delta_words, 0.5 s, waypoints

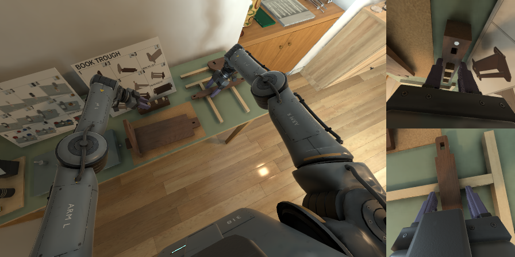R 107 673 511, -53 82 -23, -39 0 92, 62. L -271 645 398, 47 86 19, -39 1 92, 33. Base. Camera 703, 0 93 36, 100 0 0

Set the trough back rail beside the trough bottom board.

R right 0 close 32 L down 1 tipaway 0 close 33 B500500500
